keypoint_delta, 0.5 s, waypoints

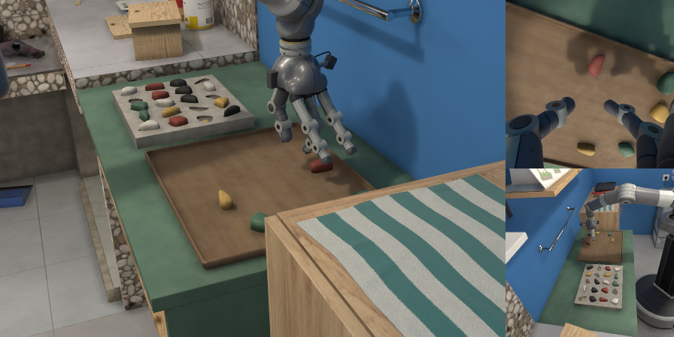R 60 535 1191, -1 100 0, 58 1 -82, 44, tips 0 -35 176, 30 123 158, 0 33 178, -30 123 158. Base. Camera 628, -2 45 89, 100 5 0

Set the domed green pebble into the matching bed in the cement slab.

R602525389505501496497500502t500500500i500501499m500500500r500501499 B500500500
